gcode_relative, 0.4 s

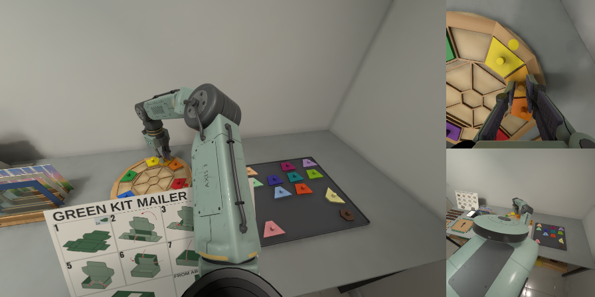R 741 351 840, 0 0 -100, 92 -40 0, 20. Base. Camera 241 11 1349, 76 10 -64, 12 -99 0

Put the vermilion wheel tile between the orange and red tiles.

G91 G1 X-3.6 Y-25.8 Z34.4 A0.0 B0.0 C1.0 S34.4
